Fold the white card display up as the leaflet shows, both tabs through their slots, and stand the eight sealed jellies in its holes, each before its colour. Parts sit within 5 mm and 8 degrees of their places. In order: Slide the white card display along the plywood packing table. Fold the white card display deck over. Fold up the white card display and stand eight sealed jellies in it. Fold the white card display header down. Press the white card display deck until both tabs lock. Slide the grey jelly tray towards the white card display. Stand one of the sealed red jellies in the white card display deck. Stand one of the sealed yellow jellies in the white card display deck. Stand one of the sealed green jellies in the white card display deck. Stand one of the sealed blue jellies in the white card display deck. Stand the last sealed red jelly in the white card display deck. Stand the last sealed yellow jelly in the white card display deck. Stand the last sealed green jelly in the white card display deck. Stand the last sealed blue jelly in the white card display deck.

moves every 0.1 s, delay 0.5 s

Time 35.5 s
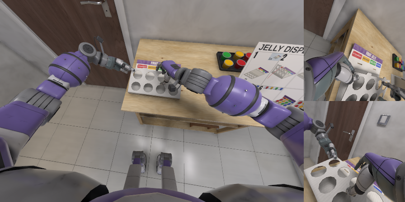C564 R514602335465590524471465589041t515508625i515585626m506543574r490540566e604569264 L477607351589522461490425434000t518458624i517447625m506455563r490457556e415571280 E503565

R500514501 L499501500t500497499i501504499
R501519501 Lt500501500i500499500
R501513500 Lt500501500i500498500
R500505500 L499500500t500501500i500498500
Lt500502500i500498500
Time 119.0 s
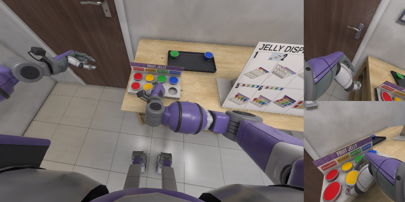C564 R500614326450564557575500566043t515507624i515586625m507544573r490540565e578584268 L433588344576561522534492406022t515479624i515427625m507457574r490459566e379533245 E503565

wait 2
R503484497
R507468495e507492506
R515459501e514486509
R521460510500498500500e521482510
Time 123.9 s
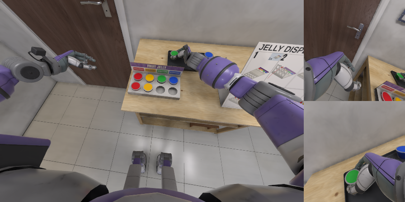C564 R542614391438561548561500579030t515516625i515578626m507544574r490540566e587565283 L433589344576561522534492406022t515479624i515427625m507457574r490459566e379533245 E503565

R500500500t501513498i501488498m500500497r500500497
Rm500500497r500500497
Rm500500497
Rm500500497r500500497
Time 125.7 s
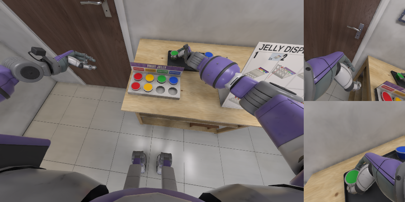C564 R542609391438561549561500579030t515516624i515576625m507545563r490543556e591561283 L433589344576561522534492406022t515479624i515427625m507457574r490459566e379533245 E503565

R480475450499504499500e511498490
R480481450499504499500e506502492
R478487447499505500500e501508493
R478494447499505500500e496512495
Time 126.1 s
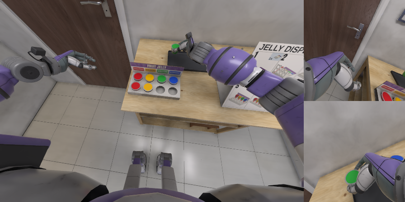C564 R538594380440562550564500577030t515516624i515576625m507545563r490543556e600559278 L433588344576561522534492406022t515479624i515427625m507457574r490459566e379533245 E503565

R478502447499505499500t500512498e491517496
R480511450499504499500e487521495
R481521454499504499500e485524492
R483533458499504499500e484528488
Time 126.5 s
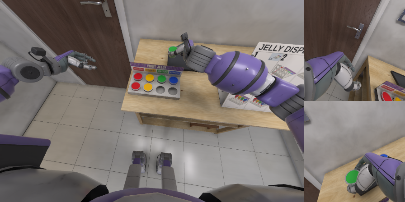C564 R530585359444563554569500572030t515516624i515576625m507545563r490543556e603560274 L434589344576561522534492406022t515479624i515427625m507457574r490459566e379533245 E503565

R484539463499503500500e484528485
R489538474499502500500e489522485
R494531485e493514489
R497519493e497507494
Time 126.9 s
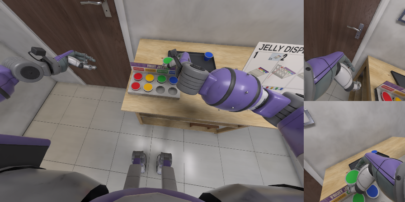C564 R522587338448564556574500567030t514516624i515576625m507545563r490543556e598568272 L433589344576561522534492406022t515479624i515427625m507457574r490459566e379533245 E503565

Re499502498
hold
hold
hold
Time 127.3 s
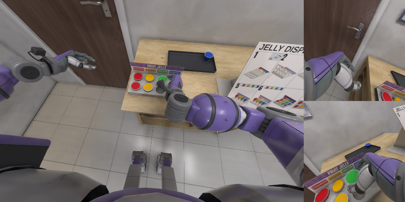C564 R517601325451565558577500564030t514516624i515576625m507545563r490543556e594577266 L433588344576561522534492406022t515479624i515427625m507457574r490459566e379533245 E503565

hold
R500507501
R500515502
R500519501
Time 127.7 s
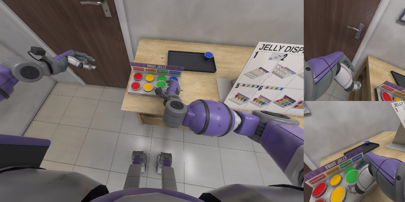C564 R516604323451565558577500564030t514516624i515576625m507545563r490543556e593577266 L433588344576561522534492406022t515479624i515427625m507457574r490459566e379533245 E503565

R500518501
R500515501
R500511500t500509499i501491499e499501500
Rt500503500i500497500e499499501
Rt500499500i500501500
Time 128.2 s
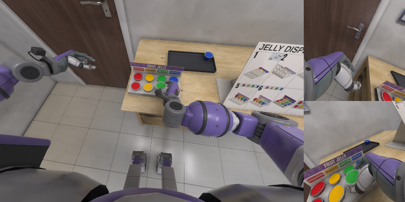C564 R516609324451566558577500564030t514516624i515576625m507545563r490543556e593578264 L433588344576561522534492406022t515479624i515427625m507457574r490459566e379533245 E503565

Rt499498500i500501500
R500501500t499498500i500502500
Rt499497500i500502500
Rt499494500i500506500m500500502r500499502
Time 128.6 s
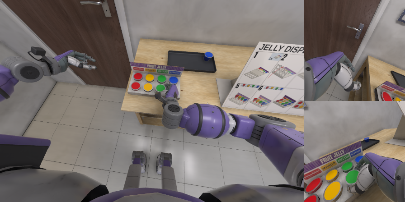C564 R516614324451565558576500564030t515516624i515577625m507545563r490543556e593579263 L433588344576561522534492406022t515479624i515427625m507457574r490459566e379533245 E503565

Rt499494500i500507500m500499506r500499505
Rt499494500m500500506r500499505
Ri500504500m500500506r500499505
Rm500500505r500499505
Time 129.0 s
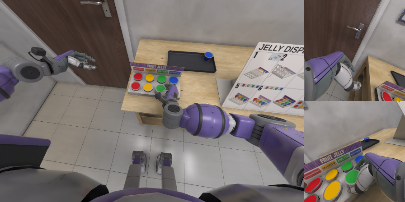C564 R516614324451565558576500564032t515514624i515578625m507545563r490543556e593579263 L433589344576561522534492406022t515479624i515427625m507457574r490459566e379533245 E503565

R500499500t498498500m500499504r500499505
R500498500t498495500i500504499
Ri500502500m500500502
Rt500498500
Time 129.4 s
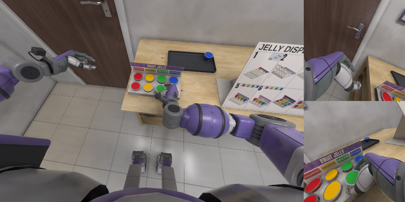C564 R517614324451565558576500564041t516509624i515585625m507544569r490541561e593579263 L433589344576561522534492406022t515479624i515427625m507457574r490459566e379533245 E503565

Rt501502500i500499500
hold
Ri500499500
hold
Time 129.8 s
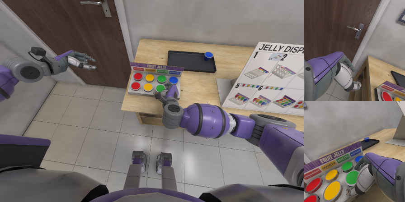C564 R517614324451566558576500564047t514504624i515588625m507543574r490540566e593579263 L433589344576561522534492406022t515479624i515427625m507457574r490459566e379533245 E503565

R500497499t500501500
R502484497
R507472495500501500500
R519470496500503500500e515488500
R532475499501506500500e522484497
R544486507501509500500e527481491
R551497513501512500500e527482486
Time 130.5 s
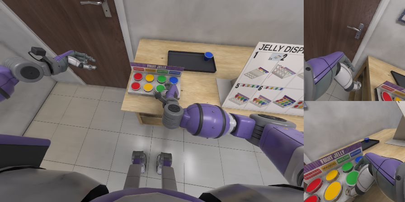C564 R517611324451565558577500564043t515507624i515587625m507544575r490540566e593578263 L433589344576561522534492406022t515479624i515427625m507457574r490459566e379533245 E503565

R555502517501513500500e525481486
R553503518501513500500e522483488
R550502522501513500500e516485492
R545501526501512500500e510488496
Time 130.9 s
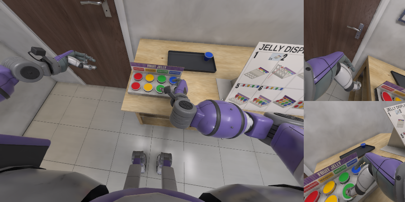C564 R529601324456565562581500558043t515507624i515587625m507544575r490540566e601572262 L433588344576561522534492406022t515479624i515427625m507457574r490459566e379533245 E503565

R541501531501512500500e505491502
R538502535501512500500e501494507
R536502537501512500500e497497511
R534501537500512500500e494499512
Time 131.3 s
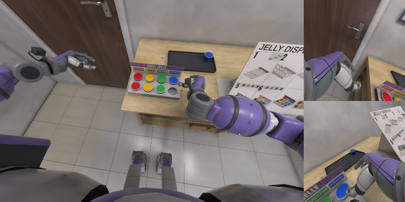C564 R551602332468564570591499542043t515507624i515587625m507544575r490540566e611565257 L433588344576561522534492406022t515479624i515427625m507457574r490459566e379533245 E503565

R533501536500511500500e492500514
R534501538501512500500e491500516
R534502537501512500500e489501518
R534501538501512500500e486500520
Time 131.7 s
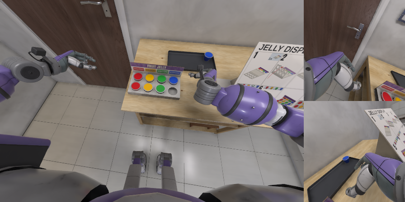C564 R568602346480563575597499526043t515507624i515587625m507544575r490540566e611562259 L433589344576561522534492406022t515479624i515427625m507457574r490459566e379533245 E503565

R533501538501511500500
R531501536501511500500
R519501521
R506500507500502500500
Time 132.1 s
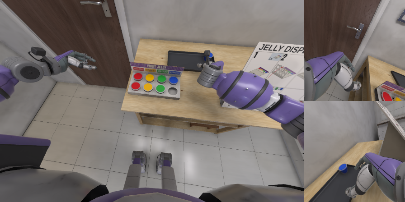C564 R583603362493562578600500510043t515507624i515587625m507544575r490540566e608562265 L433588344576561522534492406022t515479624i515427625m507457574r490459566e379533245 E503565

R501500500
hold
R499502503
R499508515
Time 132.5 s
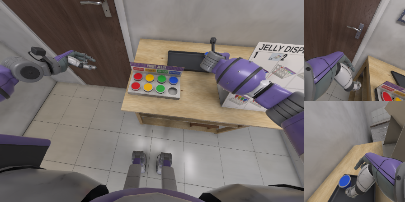C564 R596603375503561579600500496043t515507624i515587625m507544575r490540566e601562273 L433589344576561522534492406022t515479624i515427625m507457574r490459566e379533245 E503565

R500515526
R501517526
R501516520
R501514512e485500511
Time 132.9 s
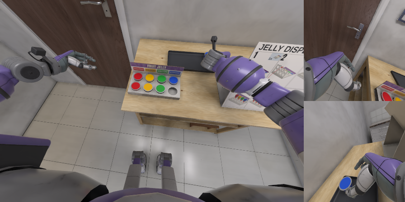C564 R596604376503561579600500496043t515507624i515587625m507544575r490540566e601563274 L433589344576561522534492406022t515479624i515427625m507457574r490459566e379533245 E503565

R500513506
R500508503
hold
hold
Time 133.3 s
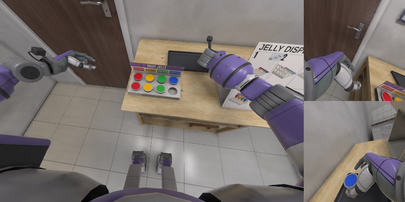C564 R596610386503562579600500496043t515507624i515587625m507544575r490540566e592564280 L433589344576561522534492406022t515479624i515427625m507457574r490459566e379533245 E503565

Rt500503500i500497500
Rt500509500i500491500
Rt500512500i500488500
Rt500511500i500488500
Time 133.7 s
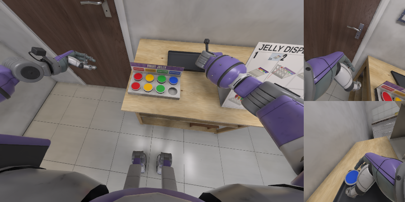C564 R596614387503561579600500496043t515507624i515587625m507544575r490540566e589565282 L433589344576561522534492406022t515479624i515427625m507457574r490459566e379533245 E503565

Rt500501500i500499500
Rt500501500i500496500m500500499
Rt501506499i501492499m500500497r500500497
Rt501510499i501488498
Rt501511499m500500497r500500497
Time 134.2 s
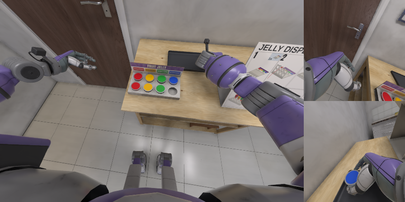C564 R596614387503561579600500496031t515515625i515578626m507544575r490540566e589565282 L433589344576561522534492406022t515479624i515427625m507457574r490459566e379533245 E503565

Rt500513498i501488498m500500497r500500497
Rm500500497r500500497
Rm500500497r500500497
Rm500500497r500500497
R500497500
R500481500t501512499m500500497r500501497
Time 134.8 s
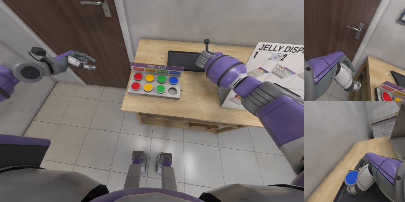C564 R596614387503561579600500496030t515514624i515576625m507544571r490540563e589565282 L433589344576561522534492406022t515479624i515427625m507457574r490459566e379533245 E503565

R499466498
R492467488500497500500m500500497
R483478477499493500500t501513498m500501498r500501499e526494483
R476489465499490500500e529497476
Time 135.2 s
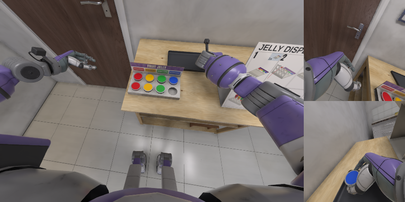C564 R596614387503561579600500496030t515515624i515576625m507544567r490541559e589565282 L433589344576561522534492406022t515479624i515427625m507457574r490459566e379533245 E503565

R470496457499488500500e528499472
R467501453499487500500e524500471
R466501452499487500500e521499473
R465502452499486500500e518498475
